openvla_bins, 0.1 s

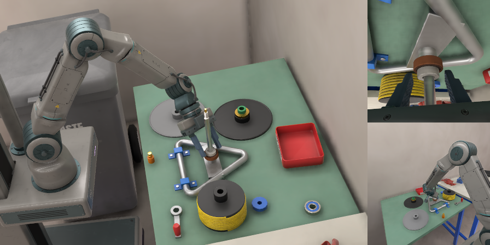R 84 84 1828, 46 89 6, 83 -45 34, 50. Camera 1379, -12 -73 -68

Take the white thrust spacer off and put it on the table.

128 128 128 128 128 128 23
